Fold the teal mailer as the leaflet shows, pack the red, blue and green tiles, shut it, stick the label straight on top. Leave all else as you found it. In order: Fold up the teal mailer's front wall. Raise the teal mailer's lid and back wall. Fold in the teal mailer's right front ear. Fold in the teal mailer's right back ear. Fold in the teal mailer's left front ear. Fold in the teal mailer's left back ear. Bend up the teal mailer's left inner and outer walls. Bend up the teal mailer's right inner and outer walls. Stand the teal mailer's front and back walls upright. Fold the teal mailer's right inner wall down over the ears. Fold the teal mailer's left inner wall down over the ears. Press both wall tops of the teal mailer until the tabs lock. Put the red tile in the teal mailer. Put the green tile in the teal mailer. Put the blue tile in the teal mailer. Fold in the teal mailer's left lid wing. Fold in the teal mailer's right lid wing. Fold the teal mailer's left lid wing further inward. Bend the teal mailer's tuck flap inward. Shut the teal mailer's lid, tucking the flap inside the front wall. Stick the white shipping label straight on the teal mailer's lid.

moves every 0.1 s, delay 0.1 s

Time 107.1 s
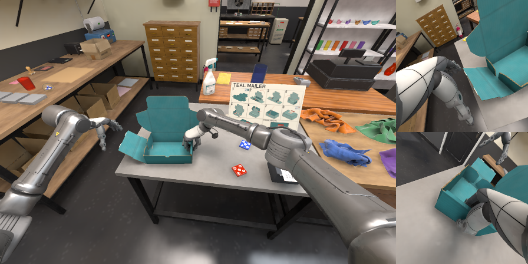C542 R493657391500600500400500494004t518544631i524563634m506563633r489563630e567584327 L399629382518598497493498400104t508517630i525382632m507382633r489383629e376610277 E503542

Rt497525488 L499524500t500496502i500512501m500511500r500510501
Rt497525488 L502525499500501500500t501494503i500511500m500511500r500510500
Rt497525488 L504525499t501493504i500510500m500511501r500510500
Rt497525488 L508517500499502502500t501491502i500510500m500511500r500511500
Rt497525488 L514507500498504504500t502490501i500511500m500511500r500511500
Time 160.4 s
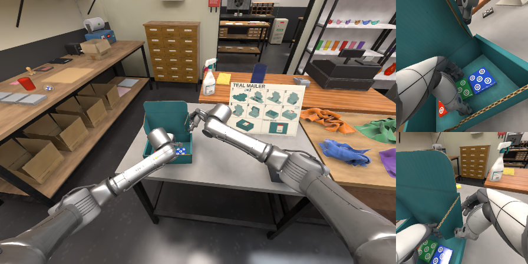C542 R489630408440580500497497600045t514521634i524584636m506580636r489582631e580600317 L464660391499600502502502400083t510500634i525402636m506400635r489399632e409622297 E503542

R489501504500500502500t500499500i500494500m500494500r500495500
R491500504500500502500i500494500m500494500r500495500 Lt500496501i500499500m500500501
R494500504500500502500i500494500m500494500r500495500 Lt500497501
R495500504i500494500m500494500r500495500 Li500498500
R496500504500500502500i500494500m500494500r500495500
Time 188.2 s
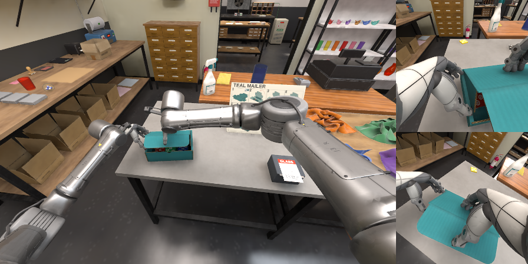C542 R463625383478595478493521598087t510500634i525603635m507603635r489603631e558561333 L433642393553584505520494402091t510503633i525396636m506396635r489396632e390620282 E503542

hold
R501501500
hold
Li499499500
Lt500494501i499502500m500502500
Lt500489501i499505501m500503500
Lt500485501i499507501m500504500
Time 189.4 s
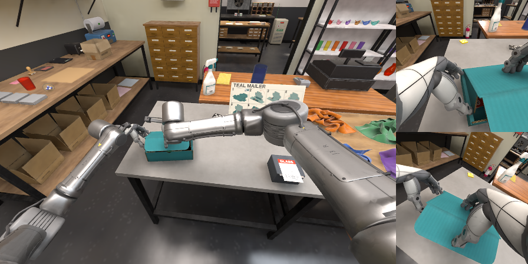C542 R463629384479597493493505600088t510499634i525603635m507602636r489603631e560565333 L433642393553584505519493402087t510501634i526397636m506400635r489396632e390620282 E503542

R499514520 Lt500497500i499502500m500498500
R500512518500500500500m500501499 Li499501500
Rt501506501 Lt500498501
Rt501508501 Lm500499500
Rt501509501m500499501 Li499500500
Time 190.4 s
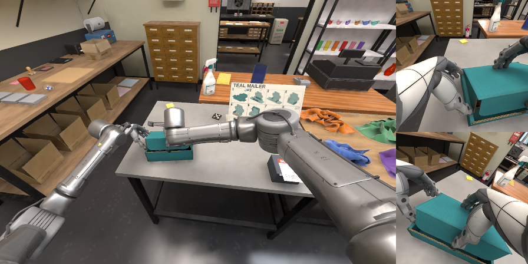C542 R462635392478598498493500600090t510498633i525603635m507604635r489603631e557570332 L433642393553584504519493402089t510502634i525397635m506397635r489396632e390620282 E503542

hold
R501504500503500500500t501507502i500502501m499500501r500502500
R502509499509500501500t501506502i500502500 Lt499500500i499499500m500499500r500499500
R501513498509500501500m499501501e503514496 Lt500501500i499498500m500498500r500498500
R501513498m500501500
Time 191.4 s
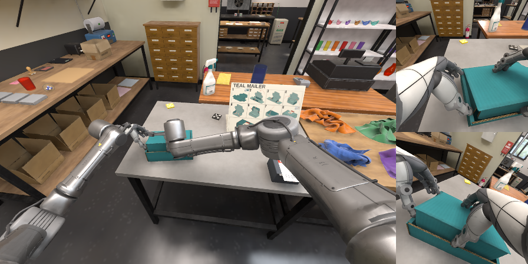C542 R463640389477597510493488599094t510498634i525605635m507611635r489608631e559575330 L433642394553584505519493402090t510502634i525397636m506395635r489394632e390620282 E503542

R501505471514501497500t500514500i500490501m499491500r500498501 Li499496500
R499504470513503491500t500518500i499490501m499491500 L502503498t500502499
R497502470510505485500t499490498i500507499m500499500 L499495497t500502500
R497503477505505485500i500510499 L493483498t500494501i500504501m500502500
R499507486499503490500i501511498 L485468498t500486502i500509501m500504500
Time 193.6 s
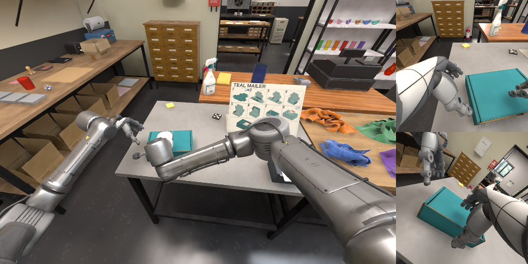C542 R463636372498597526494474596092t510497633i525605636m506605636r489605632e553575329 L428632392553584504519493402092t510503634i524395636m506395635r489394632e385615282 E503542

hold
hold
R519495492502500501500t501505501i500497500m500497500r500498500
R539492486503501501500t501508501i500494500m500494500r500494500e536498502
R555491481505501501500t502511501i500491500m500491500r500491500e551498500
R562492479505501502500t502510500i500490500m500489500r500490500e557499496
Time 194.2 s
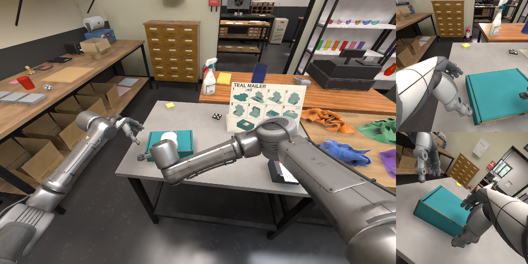C542 R468635370498596527494472596088t510499634i525603636m506604636r489604632e562575329 L428632392553584504519493402092t510503634i524395636m506395635r489394632e385615282 E503542

R565495477505501502500t501508500i500489500m500489500r500489500e560501491
R566497477505502501500t501508500i500489500m500489500r500489500e560500487
R565499477506502501500t501509500i500489500m500489500r500489500e559500483
R565500477506501502500t501509500i500489500m500489500r500489500e560499478
R566502477505501502500t501509500i500495500m500494500r500495500e560498473
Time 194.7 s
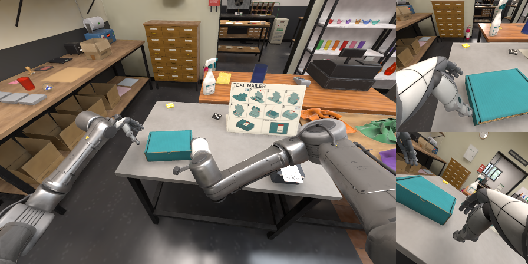C542 R499631360495593537497463593057t512514634i525587636m506587636r489587632e591575325 L428632392553584504519493402092t510503634i524395636m506395635r489394632e384615282 E503542

R566504477505502501500t500503500i500495500m500495500r500495500e561499468
R566506478505502501500t501503500e557497464
R565507478506502502500t500503499i500497499m500498499e556495459
R565507477506501502500t501512498i499493499m500496499e553490455
R565508477506501501500t500501500i500499500m500499500e551486452
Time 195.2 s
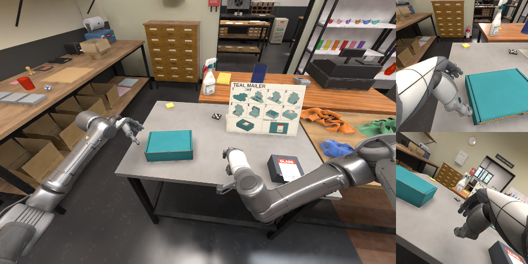C542 R535633349492588548501452588038t514523634i525576635m506577635r489578632e622573308 L427631392553584504519493402092t510503634i524395636m506395635r489394632e384615282 E503542

R565509477505501501500t500499500i500502500m500501500e547484448
R565509478505502502500e540482448
R564510478506502502500i500502500e535479450
R563510478506501502500e528478452
R563511478505501502500e523478454
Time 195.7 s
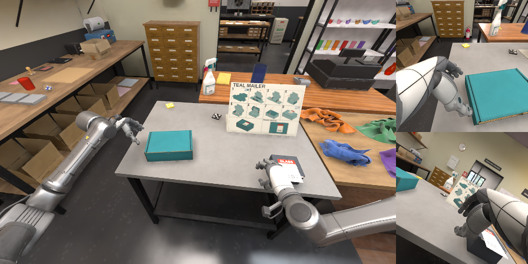C542 R565637339491583556504444583035t514525634i525576635m506577635r489577632e645565281 L427632392553584504519493402092t510503634i524395636m506395635r489394632e384615282 E503542

R562512479505501502500e518479460
R556511481505501502500
R545508484504501501500e509491471
R526505490e505497481
R509501496
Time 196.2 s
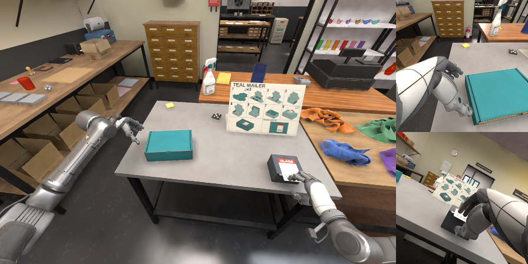C542 R598642329489576564507436577036t514525634i525577635m506577635r489577632e654555261 L427631392553585504519493402092t510503634i524395636m506395635r489394632e384615283 E503542

hold
hold
hold
hold
R499499499
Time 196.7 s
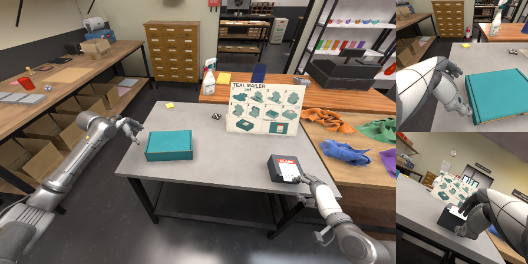C542 R601643328489576564508436577036t514525634i525577635m506577635r489577632e655555259 L427631392553585504519493402092t510503634i524395636m506395635r489394632e384615283 E503542

R498499499
hold
hold
hold
R501500510 L501498500501506504500t501496500i500502499m500504500r500502500
R502501521 L503497502501512507500t501494500i500503499m500505500r500504500
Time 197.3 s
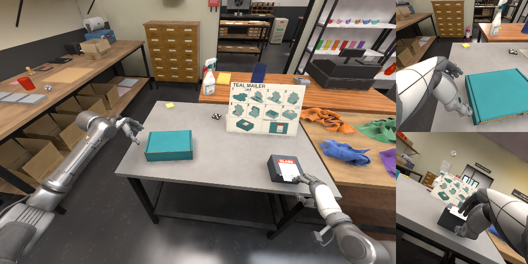C542 R600643328489576564508436577036t514525634i525577635m506577635r489577632e655555259 L427631392553585504519493402092t510503634i524395636m506395635r489394632e384615283 E503542

R502501526501501500500 L505497504501514508500t501494500i500504500m500505500
R502500524 L505498504501513507500t501494500i500506500m500505500r500504500
R501500514 L503498501501508505500t501494500i500506500m500505500r500504500
R501499504500500500500 Lt501494500i500505500m500505500r500504500
R500498499 L499498498500501500500t501494500i500506500m500505500r500504500
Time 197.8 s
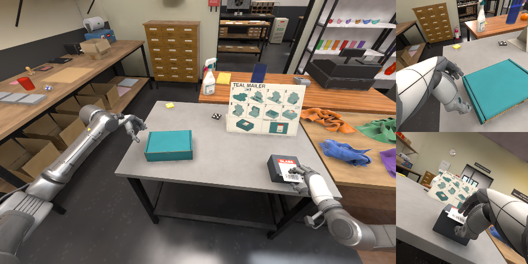C542 R601644339490575565508436576036t514525634i525577635m506577635r489577632e653557263 L429631394543590496500496400076t511494634i524402635m506403635r489400632e382609288 E503542

Lt501495500i500506500m500505500r500504500
Lt501495500i500505500m500505500r500504500
Lt501495500i500505500m500505500r500504500
Li500505500m500505500r500504500
Lt501496500i500505500m500505500r500505500
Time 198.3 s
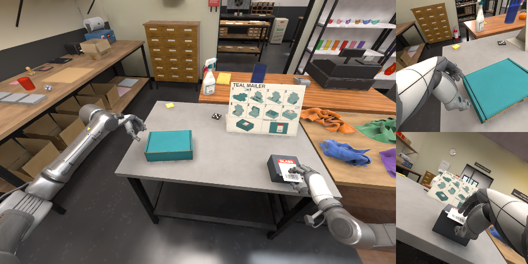C542 R601644339489575565508436576036t514525634i525577635m506577635r489577632e653557263 L429631394543590495499496400060t513486634i524410635m506410635r489406632e382608288 E503542

L499500499i501505500m500505500r500505500
Lt501497500i501505500m500505500r500505500
Lt500497501i500505500m500505500r500505500
Lt500497501i500505500m500505500r500505500
Lt501497500i500505500m500505500r500505500
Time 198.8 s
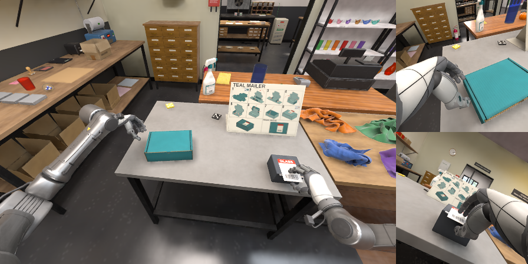C542 R601644339490575565508436576036t514525634i525577635m506577635r489577632e653557263 L429631394543590495499495400047t513482634i525418635m506418635r489413632e382609288 E503542

Rr500498500 Lt501496500i500505500m500505500r500505500
Rt500503500i500497500m500497500r500495500 L501498500501504502500t501496500i500504500m500505500r500506500
Rt501504500i500496500m500496500r500494500 L503498501501509505500t501496500i500504500m500505500r500506500
R500498499i500496500m500496500r500494500 L505497502501513508500t501496500i500504500m500505500r500506500
R500497500t500503500i500496500m500496500r500494500 L505497503501514508500t501496500i500504500m500505500r500506500
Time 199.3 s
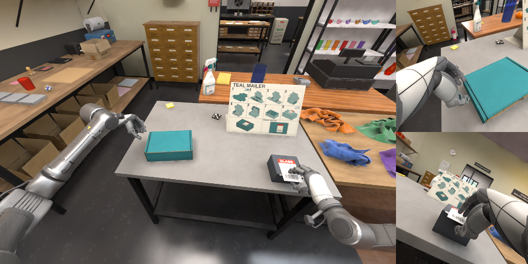C542 R601644339490575565508436576031t515527634i525574635m506575635r489573632e654557263 L429631394539592494493496400034t514476634i525425635m506426635r489422632e382607290 E503542

R500496500t500502500i500496500m500496500r500494500 L505497503501515508500t501496500i500504500m500505500r500506500
R499496499t500503500i500496500m500496500r500494500 L505496502501514508500t501496500i500504500m500505500r500506500
R499496499i500496500m500496500r499494500 L505496502501514508500t501496500i500505500m500505500r500506500
R499496500t500503500i500496500m501496500r499494500 L505497502501514508500t501496500i500505500m500505500r500506500
R500496500t500503500i500496500m501496500r500494499 L505497502501514508500t501496500i500505500m500505500r500506500
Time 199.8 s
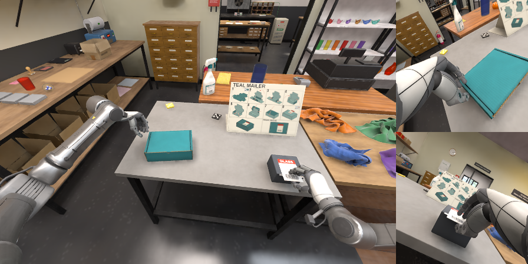C542 R601643339490575565508436576021t515531634i525568635m506569635r489564632e654556262 L431630396523597487469495405022t515470634i525432635m506434635r489431632e383600297 E503542

R500496500t500503500i500496500m500496500r500494499 L506497502501514508500t501496500i500505500m501505500r500506500
R500495500t500503500i500496500m500495500r500495500 L506497502501514508500t501496500i500505500m501505500r500506500
R499495500t501503500i500495500m500495500r500497500 L505498502501514508500t501496500i500505500m500505500r500506499
R499496500t501503500i500495500m500495500 L505497502501514508500t501496500i500505500m500505500r500506499
R500497500t501504500i500495500m500495500 L505497501501515508500t501496500i500505500
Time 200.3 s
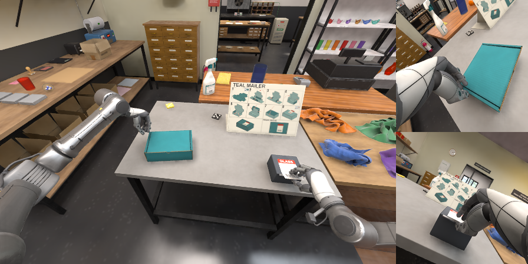C542 R601641340490575565508436576012t516535634i525563635m507563635r488556631e654554262 L434629397506599485449490415009t516465634i525439635m507441636r489440632e385595304 E503542

R500497499i500495500m500495500 L506498501501515508500t501496500i500505500
Rt501504501i500496500m500496500 L506497502501514507500t501496501
Rt501504501 L504498501501510505500t501496501
Rt501504500 Lt501495500
Rt500505498i499497499m500498499r500497500 Li499502499m500501499
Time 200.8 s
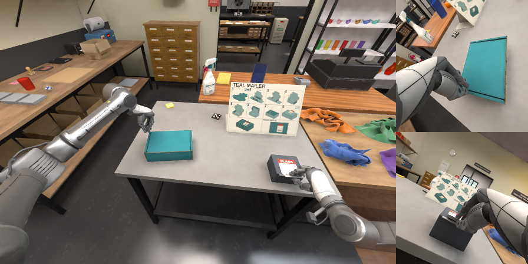C542 R601640340489575565508436576000t517540635i525555636m507556636r489555631e654554261 L436628399488599488430483431000t517459635i525445636m507445636r489445631e388590310 E503542

Rt501510495i498494497m500496498r500496500 Lt501493497i499504498m500502499
Rt501516493i498491496m499494497r500497499 Lt501490496i498506497m499503498
Rt501516494r500496498 Lt500496498i499502499m500501499
Rt501516494 L499499498m500501500
Rt501516495r500497499 Lt500497499
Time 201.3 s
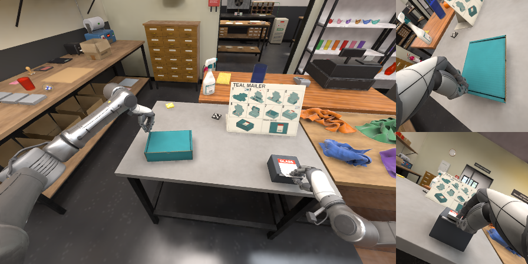C542 R601640340490575565508436576000t517541634i524554635m506555635r488554631e654554261 L436629399488598488429483432000t518455634i525445635m506446634r489445631e389590310 E503542

Rt501515495 Lt500496499i500503499
Rt501515495 Lt500496499
Rt501515494 Lt500496499
Rt501515494 Lt500496499
R499496499t500515494r501496498 Lt500496499
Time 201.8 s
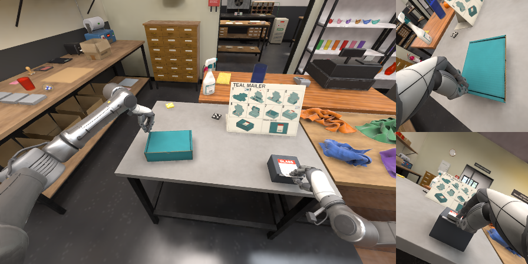C542 R601640340490575565508436576000t517541634i525554635m506555635r488554632e654554261 L436629398488598488429483432000t517456634i525445635m507446635r489445631e388590310 E503542

R500488501t500515495e500491501 Lt500496499
R500481503t500515495m500496498 L499499499t500496499
R500477505t500514495r500499500 Lt500496499
R500477506t500514495 Lt500496499
R500477507t500514495
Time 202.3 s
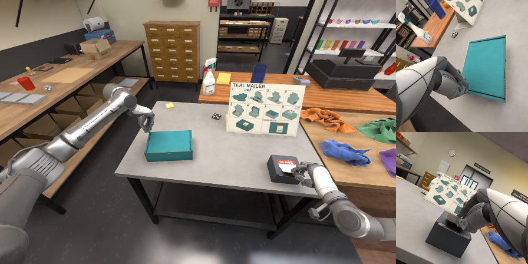C542 R602634341490576565508436576000t517542634i525554635m506555635r489551630e654549260 L436629398488598488429483432000t517456634i525445635m507446635r489445631e388590310 E503542

R500478508t500514495
R500478509t499514495r500499500
R501478508t499514495
R499479508t499514495
R497480508t499513495
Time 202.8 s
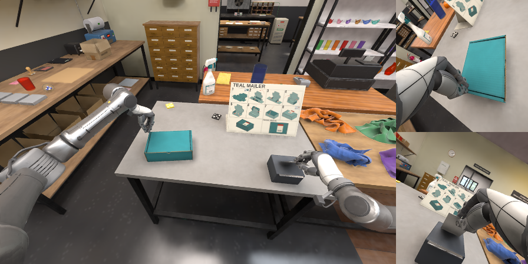C542 R602623346490576565508436576000t517542634i525554635m506555635r489551631e655542256 L436629399488598488429483432000t517456634i525445635m507446635r489445631e388590310 E503542

R491483509t499513495r500499500
R484486510t499513495e497499513
R473491512501499500500t499513495m500495497
R464495513500498500500t499513495
R461497513500498500500t499513495
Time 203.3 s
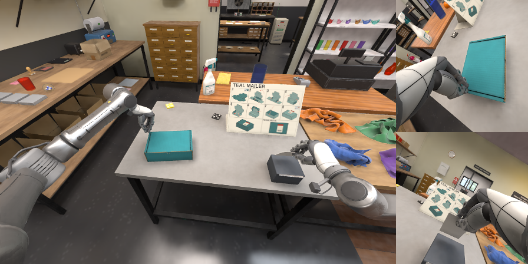C542 R596615352489575565508436576000t517542634i525554635m506555635r489550631e654540260 L436629399488598488429483432000t517456634i525445635m507446635r489445631e388590310 E503542

R460497512t499513495e490514536
R460497512501499500500t498513495m499495498
R460497512500498500500t498513495
R460497512500498500500t498513495
R461497512t498513495e481515537
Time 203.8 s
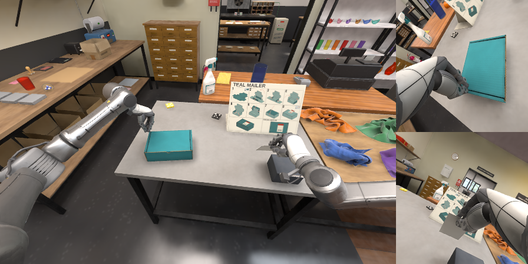C542 R575614359487576564506436577000t517542633i525554635m506555635r489550631e649548276 L436628398488598488429483432000t517456634i525445635m507446635r489445631e388590310 E503542

R461497512501499500500t498513495e479513537
R461497513501498500500t498513495e478512535
R461498513500498500500t498513495e476512534
R461497512t498513495e475511533
R461496512500499500500t498513495e473510532
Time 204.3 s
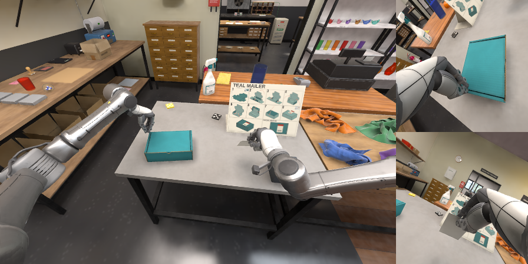C542 R557614365485575564504436576000t517542633i525554635m506555635r489550631e638555294 L436629398488598488429483432000t517456634i525445635m507446635r489445631e389590310 E503542

R461497512500498500500t498513495e472509530
R461497512500498500500t497513495e469510529
R461497512t497513495e469508528
R461498512501498500500t497513495i498493497e469507526
R461497513t497513495e469506524
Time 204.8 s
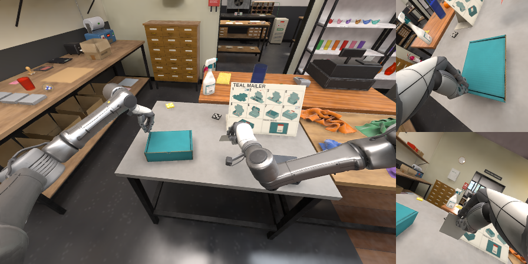C542 R536612372484576563502436577000t517542633i525554635m506555635r489550631e623560309 L436629398488598488429483432000t517456634i525445635m507446635r489445631e389590310 E503542

R462497513500498500500t497513495e467507522
R462497512t497513495e466505521
R462497511500499500500t497513495e467505519
R462496512501498500500t497513495m500495497e465503518
R462497512t496513495e466504516
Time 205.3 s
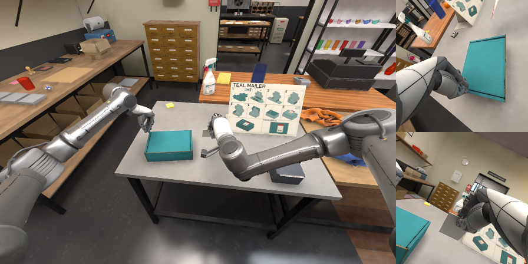C542 R514612380482576563499436577000t517542633i524554635m506555635r489549631e606563321 L436629398488598488429483432000t517456634i525445635m507446635r489445631e389590309 E503542

R462497512500498500500t496513495e466504514
R462497512t496513495e465503513
R462497512500498501500t496513495e466503511
R462497512t496513495e465503510
R463497512501498500500t496513495e464502509
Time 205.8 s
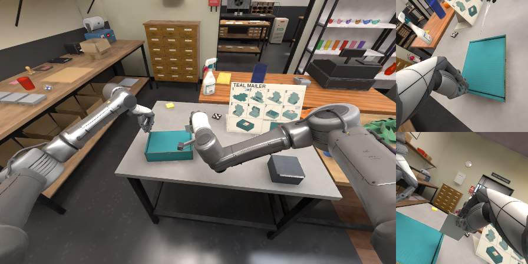C542 R493611387481576562497436577000t517542633i524554635m506554635r489549631e588564328 L436629398488598488429483432000t517456634i525445635m507446635r489445631e389590309 E503542

R463497512t496513495e465502507
R463496512500498500500t495513495e466504505
R464497511t495513495e465503504
R470497510t495513495e469501503
R484498505501499501500t495513495
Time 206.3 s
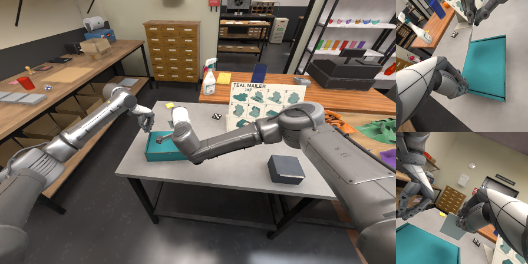C542 R473610393479576562495436577000t517542633i524554635m506554635r489549631e570565331 L436629398488599488429483432000t517456634i525445635m507446635r489445631e389590309 E503542

Rt495513495
R503499499t495513495
Rt495513495
R501502499t495513495
R500512500501500500500t494513495
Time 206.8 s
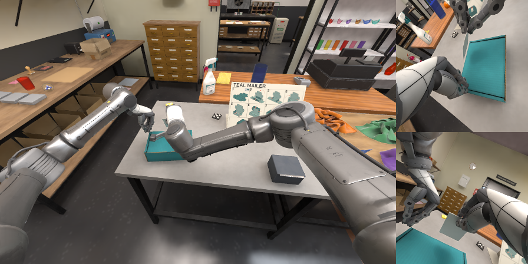C542 R469609395478575562495436576000t517542633i524554635m506554635r489549631e566565332 L436628398488599488429483432000t517456634i525445635m507446635r489445631e389590309 E503542

R499521502502500500500t494513495
R500525503503500501500t494513495e492518496
R500524502t494513495
R500518501502499501500t494513495
R500514498t494513495
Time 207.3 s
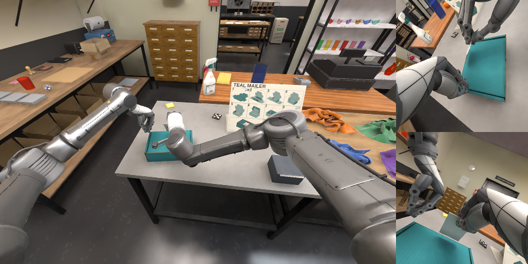C542 R468620397478573564495433574000t517542633i524554635m506554635r489549631e564572330 L436629398488599488429483432000t517456634i525445635m507446635r489445631e389590309 E503542

R501511492503500500500t494513495
R502512488504500500500t494513495
R502512486505500500500t494514495e497513496
R502512487505500500500t494513495i499493498e495510497 L504500500
R502513488504500501500t494513495 L514503503
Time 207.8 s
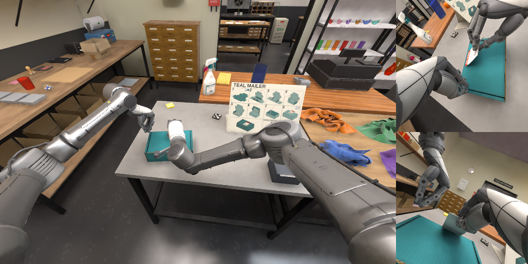C542 R468627393477570568495429571000t517542633i524554635m506554634r489549631e563579328 L436629398488599488429483432000t517456634i525445635m507446635r489445631e389590309 E503542

R501514489504500501500t494513495m500496498 L523506506
R502515490505500500500t494514495 L528507509
R502516491505500500500t494514495 L528508509
R501516492505500500500t494514495 L528508508
R500514493504500501500t494514495 L523506507
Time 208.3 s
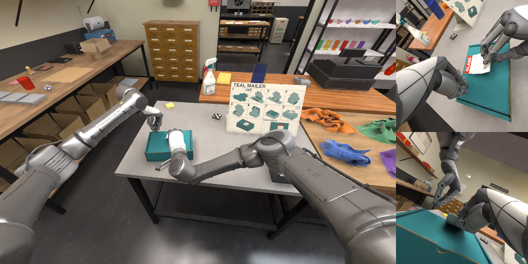C542 R469634388477564574495424564000t517542634i524554635m507554634r489549631e561586325 L447632402488598487429482432000t517456634i525445635m507446635r489445631e397592314 E503542

Rt494514495 L514504503
Rt494514495
Rt494514495
R501499498t494514495m499495498
Rt494514495
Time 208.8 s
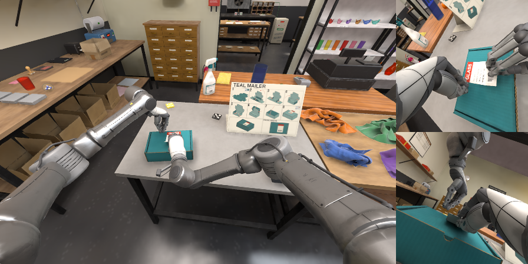C542 R468638387476561576496421562000t517542634i525554635m507554635r489549631e560590324 L453635404488598488429483432000t517456634i525445635m507446635r489445631e402592316 E503542

Rt494514495
R502499499t494514495e498498501 L502498499
R503499499t494514495e499498501
Rt494514495e499498501
Rt494514495i499493497
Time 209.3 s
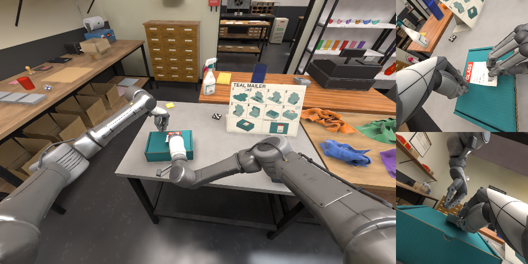C542 R469638387476561576496421562000t517542634i525554635m506554635r489550631e560589324 L453634404488599488429483432000t517456634i525445635m507446635r489445631e402592317 E503542

Rt494514495
Rt494514494
Rt494514494 L510500500
Rt494514495 L523503500
Rt494514495 L533506501
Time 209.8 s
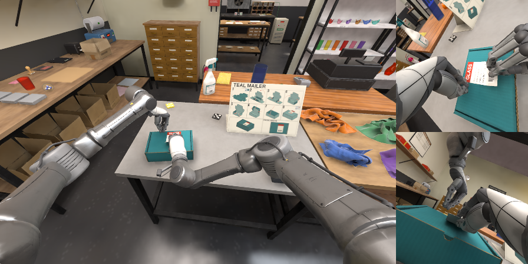C542 R469638387476561576496421562000t517542634i525554635m506554635r489550631e560589324 L453634404488599488429483431000t517456634i525445635m507446635r489445631e403593317 E503542

Rt494514495 L535507501
Rt494514495 L526508500
Rt494514495 L513510499
Rt494514495 L503512498
Rt494514495 L501512497
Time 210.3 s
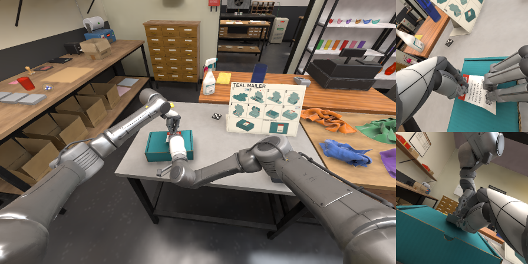C542 R469638387476561576496421562000t517542634i525553635m506554635r489550631e559589324 L467639405488598488429482432000t517456634i525445635m507446635r489445631e411595320 E503542

Rt494514495 L501509495
Rt494514495 L501508490
Rt494514495 L500509488
Rt494514495 L500510488499500501500t501496498i500499500
Rt494514495 L500513491
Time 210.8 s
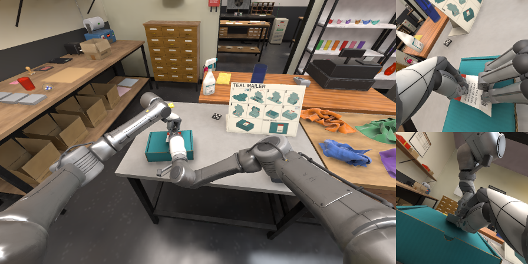C542 R469638387476561576496421562000t517542634i525554635m506554635r489550631e559589324 L467641404488599489429484431000t517457635i524448634m507447635r489445631e410597319 E503542

R501499499t494514495 L500517493t502489496i499503499m500501499
Rt494515494m500496498 L499518494t502482494i499507498m500503499
Rt494515494 Lt502481494
Rt494515494r500499499 Lt502481493
Rt494515495 Lt502481493
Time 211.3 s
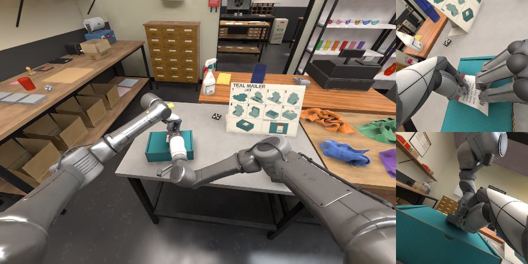C542 R469639388476561576496421562000t517542634i525554635m506554635r489550631e559589325 L468642404488599489429484431000t517457634i524450634m507448634r489445631e410598319 E503542

Rt494514495 Lt502482494
Rt497507498i499497499m500498499r500499500 Lt502482494
Rt500500499i500501500m500501500r500500501 Lt502482494
Rt500499500r500501500 Lt502484494i498503498m499501499
Ri500501500m500501500 Lt502485494
